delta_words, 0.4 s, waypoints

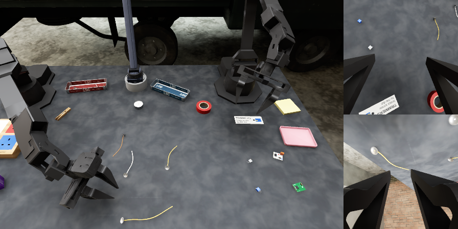R -158 537 221, 69 71 -14, 26 -6 96, 26. L 233 439 446, -38 82 -43, -88 -16 45, 66. Camera 614, 0 73 68, 100 0 0

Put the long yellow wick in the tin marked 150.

R right 18 down 29 near 47 tipnear 4 cw 3 tipleft 1 L right 0 tipaway 0
